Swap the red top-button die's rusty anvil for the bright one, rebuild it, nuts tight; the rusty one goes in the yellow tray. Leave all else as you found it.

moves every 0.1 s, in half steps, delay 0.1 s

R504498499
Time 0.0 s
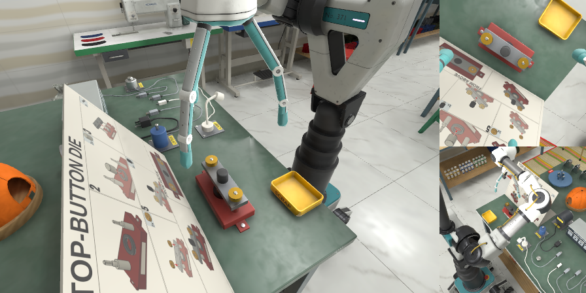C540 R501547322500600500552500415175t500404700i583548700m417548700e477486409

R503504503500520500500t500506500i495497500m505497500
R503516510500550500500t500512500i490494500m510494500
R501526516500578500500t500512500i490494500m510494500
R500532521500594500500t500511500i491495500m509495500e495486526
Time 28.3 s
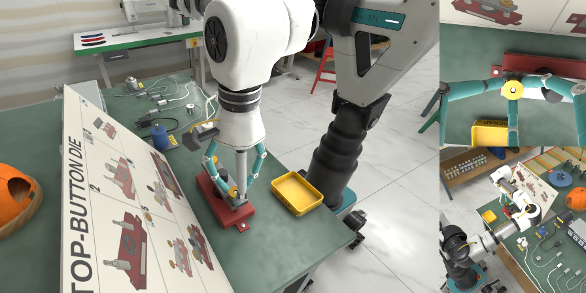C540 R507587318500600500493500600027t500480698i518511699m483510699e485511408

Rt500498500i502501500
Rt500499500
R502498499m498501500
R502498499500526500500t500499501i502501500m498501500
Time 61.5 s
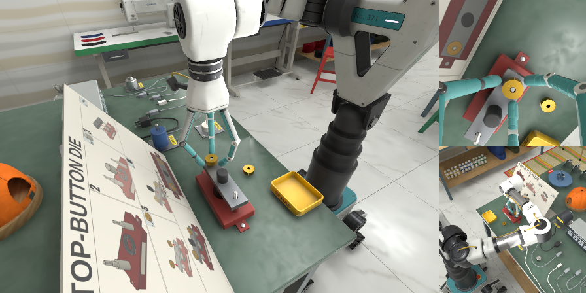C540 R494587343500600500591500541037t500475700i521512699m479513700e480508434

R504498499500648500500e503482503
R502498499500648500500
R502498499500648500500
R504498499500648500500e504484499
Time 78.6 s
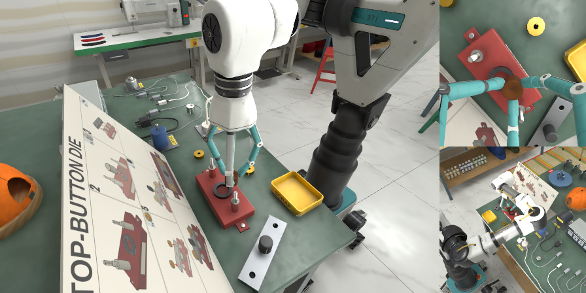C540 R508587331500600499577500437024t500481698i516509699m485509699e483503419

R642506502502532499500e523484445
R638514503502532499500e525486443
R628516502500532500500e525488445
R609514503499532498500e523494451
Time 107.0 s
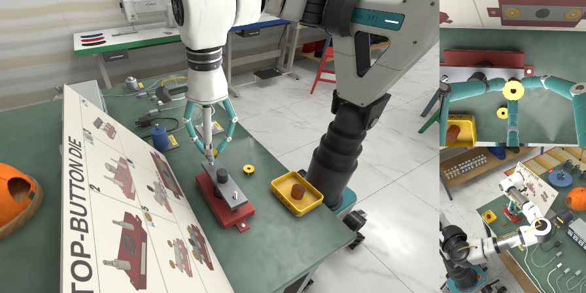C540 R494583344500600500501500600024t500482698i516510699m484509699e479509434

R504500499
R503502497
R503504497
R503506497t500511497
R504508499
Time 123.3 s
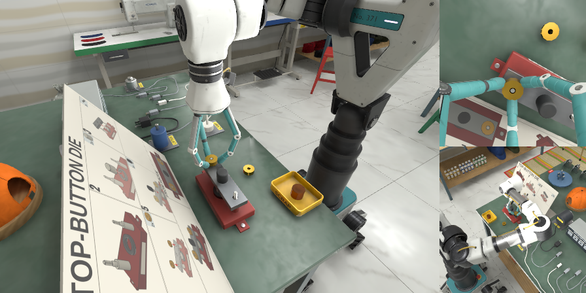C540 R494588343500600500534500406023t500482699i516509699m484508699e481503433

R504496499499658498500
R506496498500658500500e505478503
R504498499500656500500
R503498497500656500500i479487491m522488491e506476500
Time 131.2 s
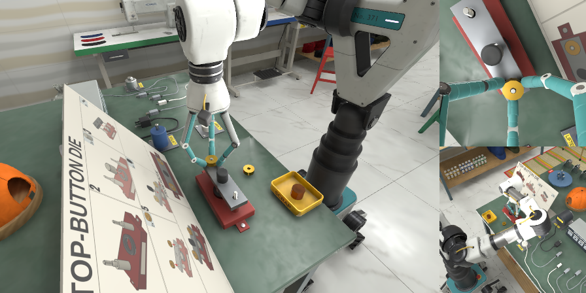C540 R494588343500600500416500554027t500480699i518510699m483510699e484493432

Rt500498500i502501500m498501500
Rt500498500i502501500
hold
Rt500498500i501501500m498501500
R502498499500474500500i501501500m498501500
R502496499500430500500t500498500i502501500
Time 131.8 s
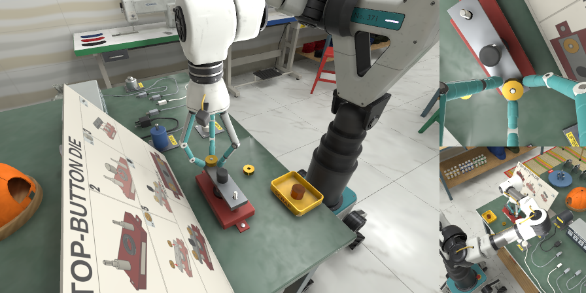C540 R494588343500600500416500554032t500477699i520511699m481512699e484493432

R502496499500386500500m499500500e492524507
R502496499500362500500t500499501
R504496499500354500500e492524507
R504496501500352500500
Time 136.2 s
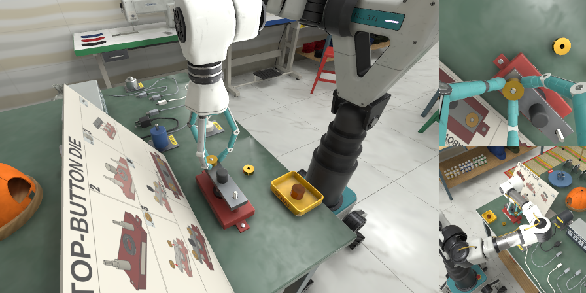C540 R494588343500600500562500422024t500482699i517509699m485509699e480506434

R504498499500656500500
R504496499500656500500m520485491e505480496
R504498499500654500500
R504498499500654500500e504480501
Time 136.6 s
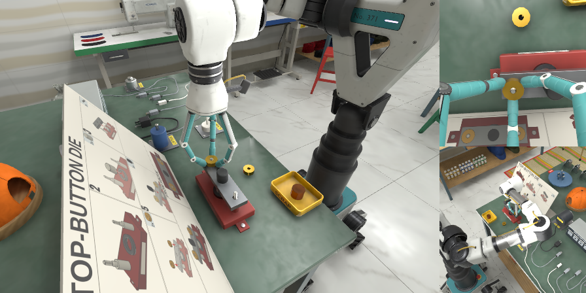C540 R494588344500600500468500405024t500482699i517509699m485509699e481502433

R504498499500654500500
R504496499500654500500e506476500
R504496499500648500500
R504496499498638501500
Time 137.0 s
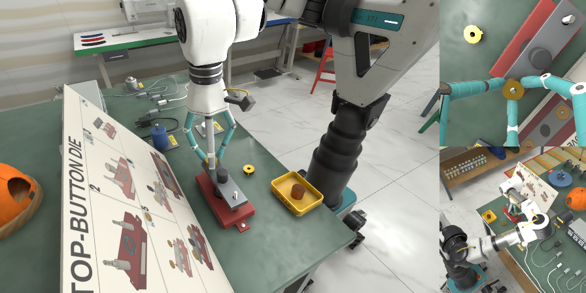C540 R494588344500600500407500464024t500482699i517509699m484509699e482498433

R504498499500620500500
R502498499500602500500e504484501
R502496499500584500500
R501496498500568500500
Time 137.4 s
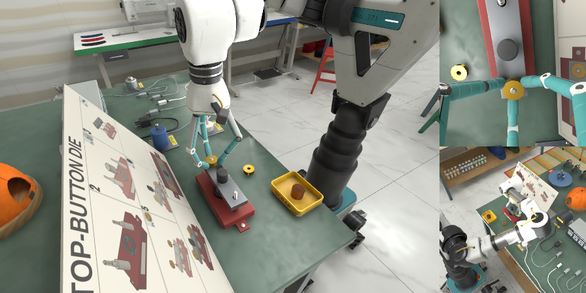C540 R494588344500600500403500524024t500482699i517509699m485509699e483497432

R501496498500548500500i475490491m518483491
R501498498500528500500
Rt500518494i475492491m517480491
hold
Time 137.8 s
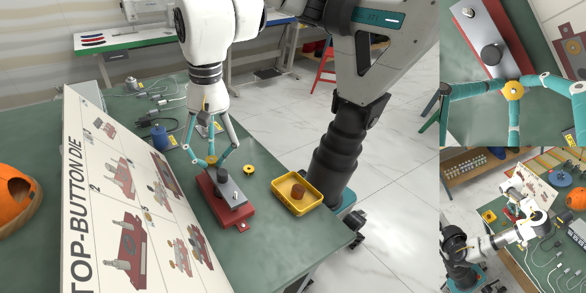C540 R494588343500600500415500553023t500483699i518507699m486511699e483495432

Ri474493491
hold
Rt500513496i481495494m514486494
R502496499500498500500t500505499i494498498m505495498
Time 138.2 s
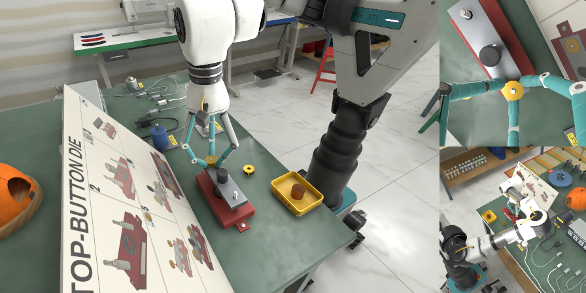C540 R494588343500600500416500554023t500483699i517507699m485510699e483495432

R502496499500494500500t500499500i501500500m500501500
Rt500499500i501500500m499500500
Rt500498500i501501500m499500500
Rt500498500i502501500m498500500
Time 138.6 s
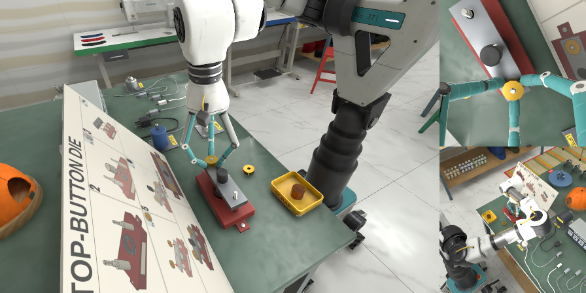C540 R494588343500600500415500552027t500480699i519508699m484512699e483495432

Rt500497500i503502500m497501500
Ri502501500
Ri501502500m498501500
R504490501501476502500t500497500i502503500m496501500
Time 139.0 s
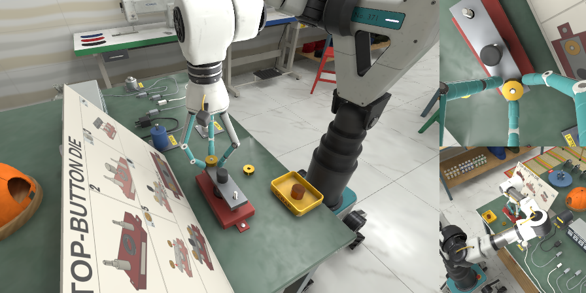C540 R494588343500600500415500552033t500477699i522509699m481513699e483495432

R504474501501436502500t500496500i502503500
R509454502498398501500i501502500m497500500e500498513
R516438504500376500500e500496513
R531444507500368500500i500501500e500498513
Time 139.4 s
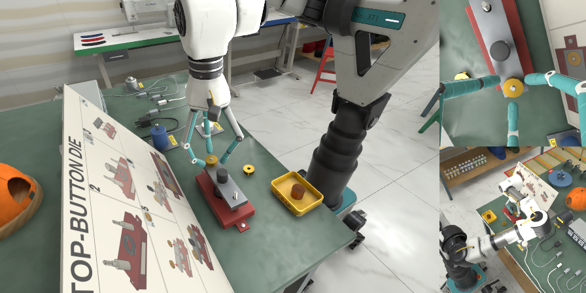C540 R494585344500600500404500527040t500473699i523512699m477514699e483495433

R548468513501364502500e497504509
R558500518500364500500e493518511
R562526519500364500500e491528505
R559544518502366499500
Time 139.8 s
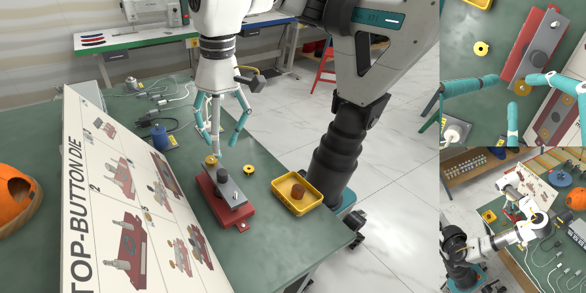C540 R501579345499600499412499452041t500473699i523513699m477513699e483494435

R557550517500366500500
R557554517500366500500
R555556517500366500500e490544495
R551552516500366500500e493538492
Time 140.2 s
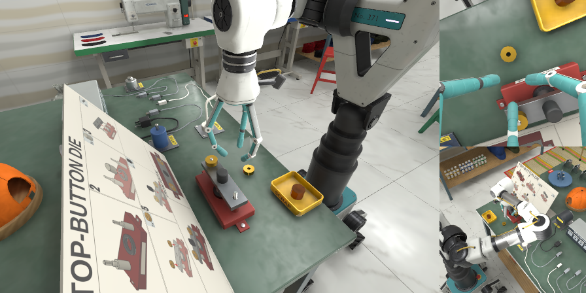C540 R511588348500600500479500402041t500473699i523513699m477513699e481503434

R546546514501364502500e494532493
R534532509500388500500
R520518505500430500500
R511506501500468500500
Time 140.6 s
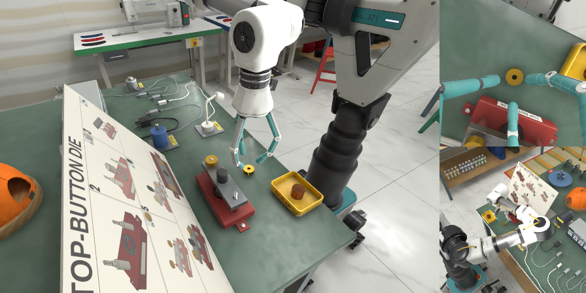C540 R518595350500600500549500413041t500473699i523513699m477513699e480508432

hold
hold
R502498499
R502502499
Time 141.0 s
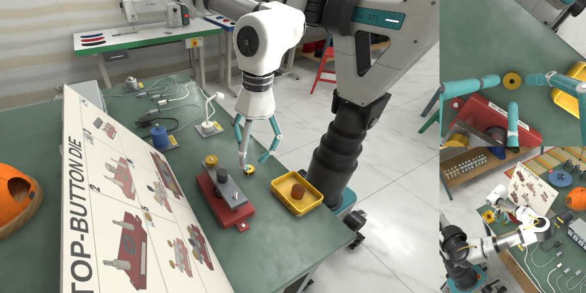C540 R518596350500600500556500417041t500473699i523513699m477513699e480508432

R502516499
R502534501
R502544501500504500500
R502544501t500502500i498499500m502499500
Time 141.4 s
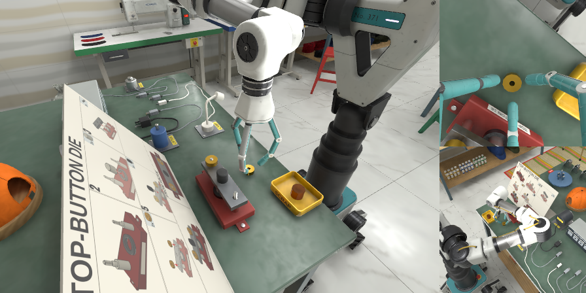C540 R518600351500600500555500417041t500473699i523513699m477513699e479511432

R502530499t500507500i493496500m507496500
R502514499500498500500t500511500i490495500m510494500
Rt500501500i498499500m502499500
Rt500505499i493496498m507496498
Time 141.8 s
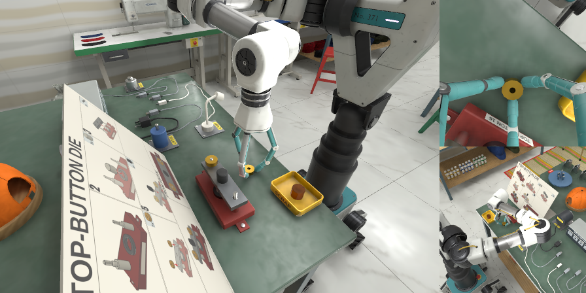C540 R518604351500600500555500417027t500480700i517510700m483510700e479513432

Rt500510497i487492495m513492495
Rt500513496i484491494m516490494
hold
Rm515491494
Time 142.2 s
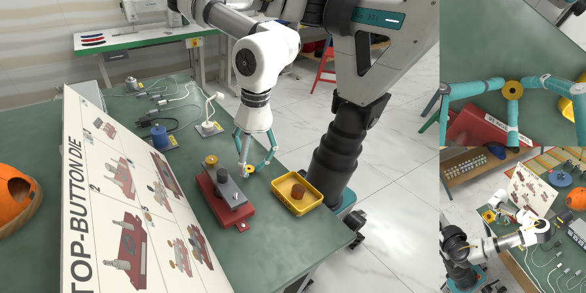C540 R518604351500600500555500417024t500481699i516509699m484509699e479513432

R502488499501492502500
R501470498501478502500
R499450490501448502500
R495434476500410500500e506468492
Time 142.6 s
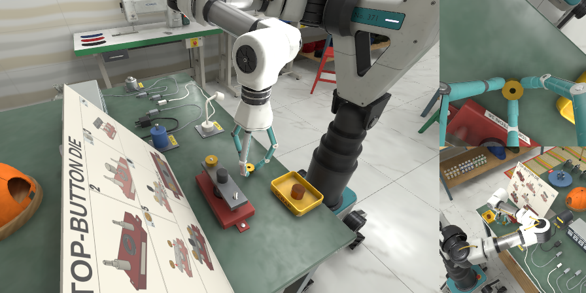C540 R518601350500600500564500423024t500481698i516509699m484509699e479511431

R490428459500380500500e509464481
R486428446500364500500
R484432438500358500500
R482438432500356500500
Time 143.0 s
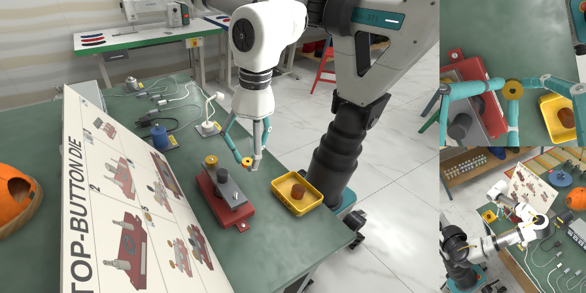C540 R516590343500600500599500485024t500481698i516509699m484509699e481506427

R481444428501354502500e512498449
R480446427501354502500e514494448
R480450425499354502500e515498445
R479454423500356500500e517506443
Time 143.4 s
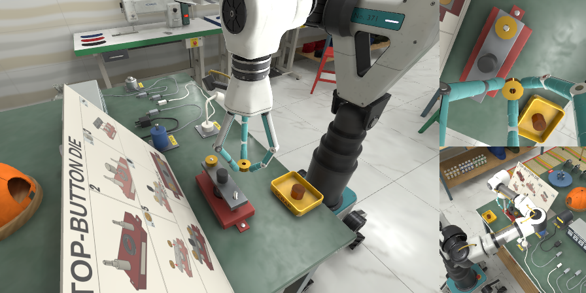C540 R512582333500600500584500554024t500481698i516509699m484509699e482506420

R479472427500356500500e517514443
R483494434500356500500e514522450
R488516451498378501500
R494530473498420501500
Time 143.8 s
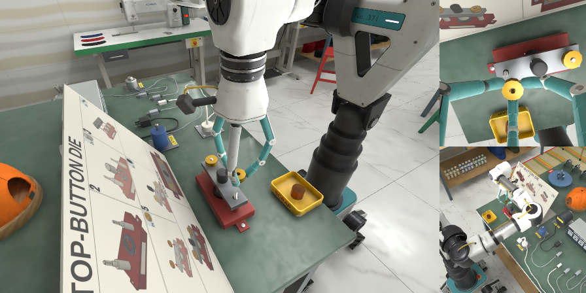C540 R508578321500600501518499598024t500481698i516509699m484509699e485507410

R499530488
R501518498499486502500
hold
hold
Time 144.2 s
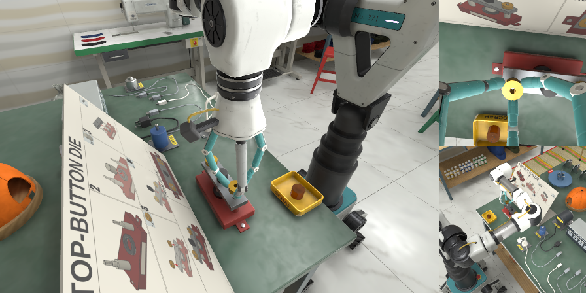C540 R507583319500600500492500600024t500481698i516509699m484509699e485511408

hold
R502500499
R502502499
R502504499
R502506499
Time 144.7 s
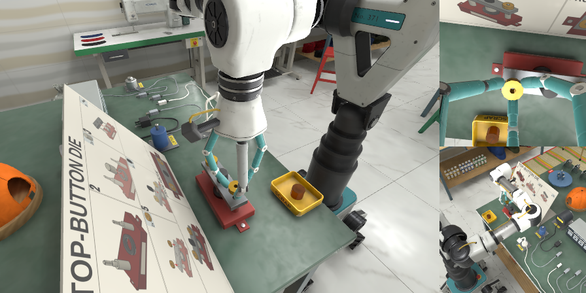C540 R507583319500600500492500600024t500481698i516509699m484509699e485511408

R502508499
R502508499
R502506501
hold
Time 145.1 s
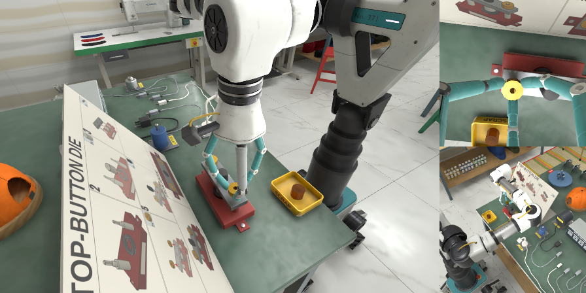C540 R507584318500600500492500600024t500481698i516509699m484509699e485512408

hold
hold
R502504499t500513496i481490493m519490493
R502508499t500515495i478489491m522488491
R502512499t500516495i478488491
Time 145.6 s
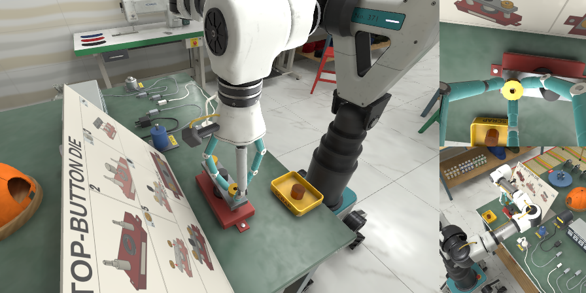C540 R507585319500600500492500600024t500482698i516509699m484510699e485513408

R502510499
R504506499500504500500i478488491
R502502499500514500500
R502500499500556500500
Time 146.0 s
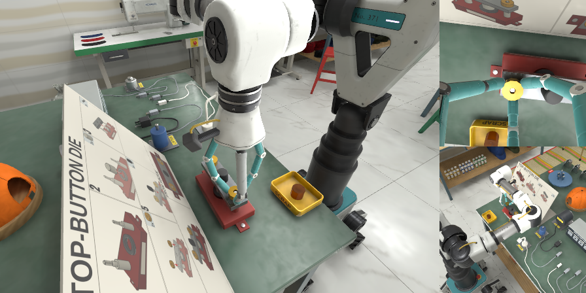C540 R507587319500600500493500600024t500482698i515509698m484510699e485514408

R502500499500602500500e501492502
R502500499500636500500
R502500499500650500500e502484499
R502500499500654500500
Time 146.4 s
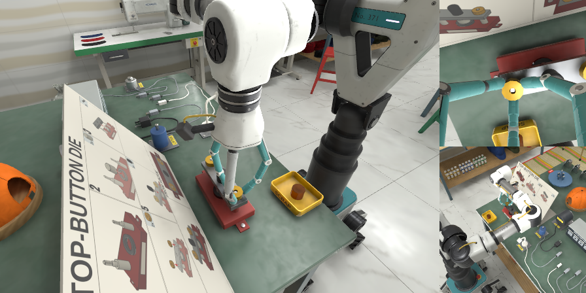C540 R507587319500600500537500593024t500482698i516509698m485510699e485513408

R502500499500656500500e502486499
R502498499500656500500t500515495i477489491m521486491
R502498499500656500500e502482501
R502500499500656500500
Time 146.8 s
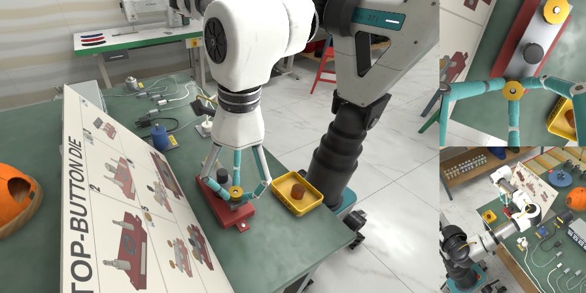C540 R507587319500600500595500530024t500482698i516509698m485510699e485510408

R502498499500656500500e504482499
R502498499500656500500
R502498499500656500500e504478501
R502498499500656500500
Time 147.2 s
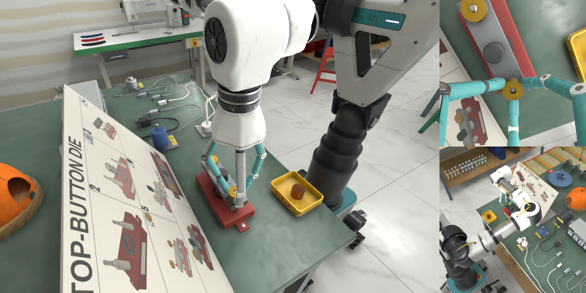C540 R507587319500600500584500445024t500482698i516510698m485510699e486507408

R502498499500656500500e506478498
R502498499500656500500
R502498499500658500500e506476500
R502498499500658500500
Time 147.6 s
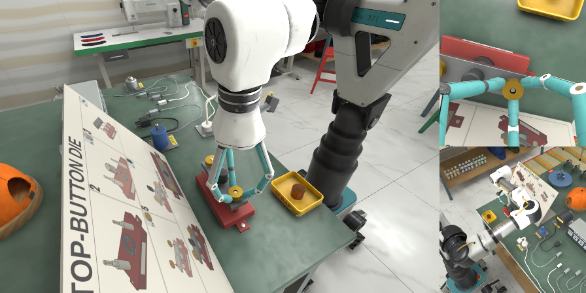C540 R507587319500600500510500401024t500482698i516510699m485510699e487503408

R502498499500656500500e510470497
R502498499500656500500
R502498499500656500500
R502498499500656500500e510474497
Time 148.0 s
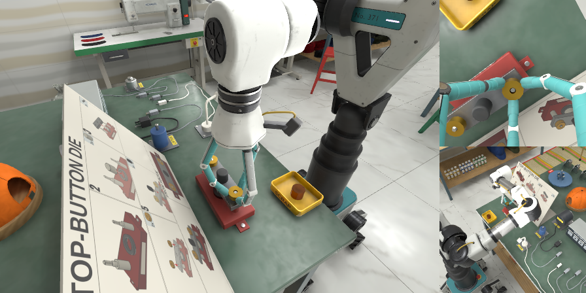C540 R507587319500600500421500438024t500482698i515509698m485510699e489498407

R502498499500656500500
R502498499500654500500e513466496
R502498499500644500500t500512497i482492494m516489494
R502498499500604500500t500504499i494497498m506496498
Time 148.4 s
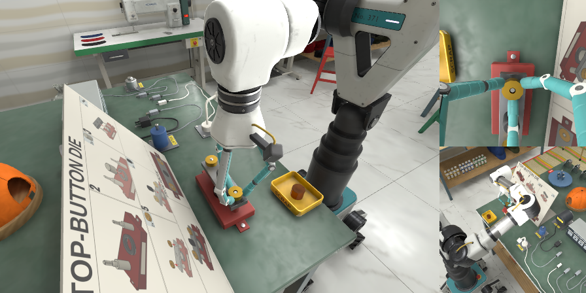C540 R507587319500600500401500511024t500482698i515509698m485510699e490494407

R502498499500560500500t500499500i501500500m500501500
Rt500499500i501501500m499501500
Rt500498500i501501500m499501500
Rt500498500i502502500m498501500
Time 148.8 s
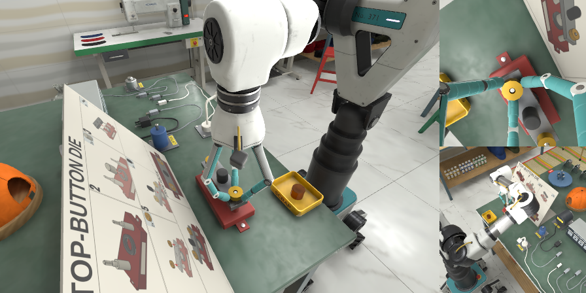C540 R507587319500600500416500555027t500480699i517510699m483511699e491491406

hold
Ri502501500
Rt500499500i502501500m498500500
R504498501500476500500t500498500m498500500
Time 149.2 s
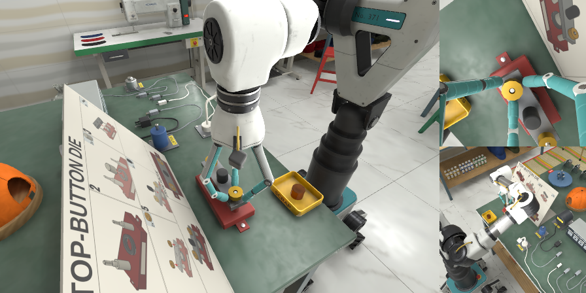C540 R507587318500600500417500555032t500478699i519511699m481512699e491491406

R504498501500432500500t500498501i502501501e491516505
R504498501500390500500
R502498499500364500500m499501500
R502498499501356502500e488532501
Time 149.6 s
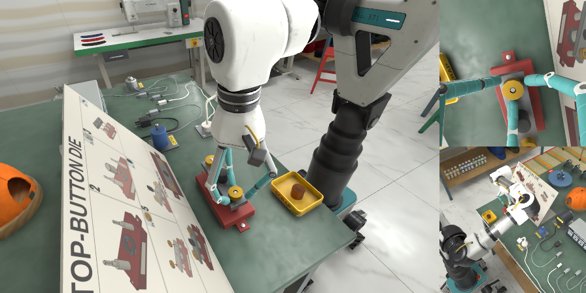C540 R507587319500600500402500519036t500475700i522513700m479512699e491493407

R502498499498354501500
R504498499500354500500e490526503
R502498499500354500500
R502498499501354502500
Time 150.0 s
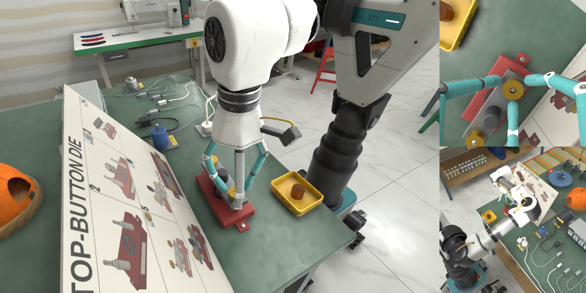C540 R507587319500600500427500432037t500475700i522513700m479513699e488499407

R502498499501354502500e490530503
R502498499500354500500
R504498499500354500500e494520502
R504498499500354500500
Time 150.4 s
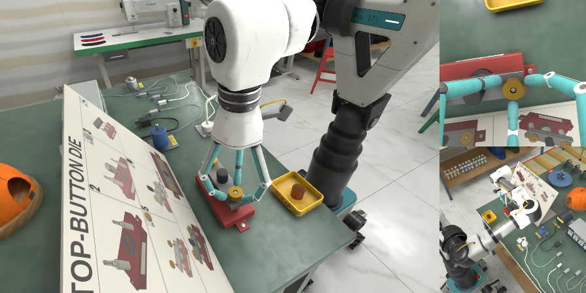C540 R507587319500600500491500400037t500475700i522513700m479513699e487502408

R504498499501354502500
R502498499501352502500e496522499
R502500499500352500500
R502498499500354500500
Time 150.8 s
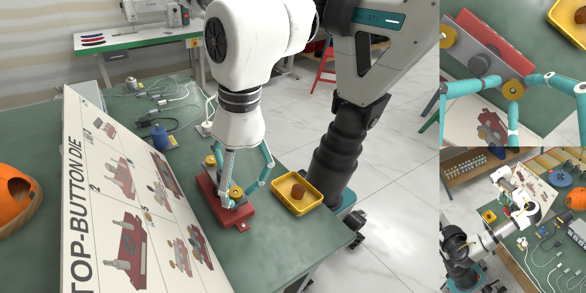C540 R507587319500600500576500434037t500475700i522513700m479513699e486507408

R502498499500354500500e496518501
R502498499501354502500
R504498499501354502500
R504498501501354502500e498518499
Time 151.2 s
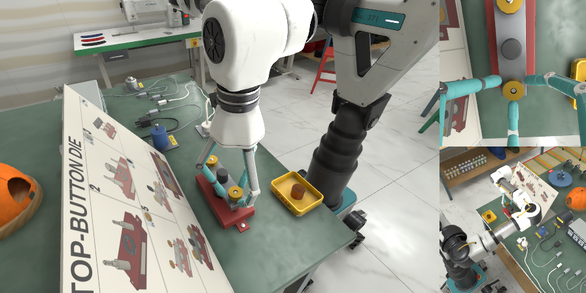C540 R507587319500600500600500501037t500475700i522513700m479513699e486509408

R504498499500354500500
R502498499500352500500e497514503
R502498499500352500500
R502498499500354500500t500506500i495497500m503498501
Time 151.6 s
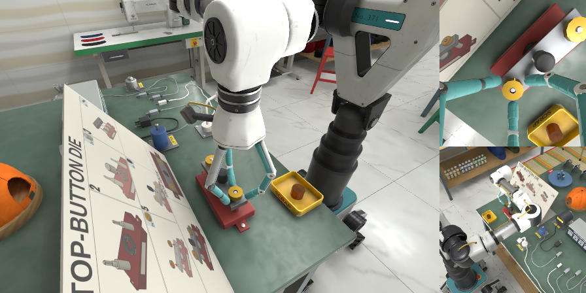C540 R507587318500600500566500575037t500475700i522513700m479513699e485512408

R504498501500354500500e498514501
R504498499500380500500t500506500i495497500m504497500
Rt500502499i498499499
R502498501500468500500t500509497i490494496m510494496
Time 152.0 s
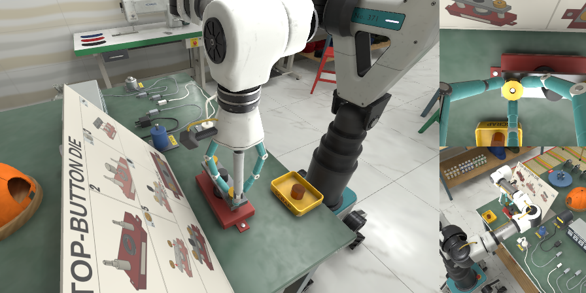C540 R507587318500600500495500600028t500480700i517510700m482510700e485514408

R502498501500488500500t500515495i482488493m519490493
R502496501500520500500t500520493i477485490m523487490
R502496499500572500500t500514495i485490494m515492494
R502496499500618500500m515492495e501490502
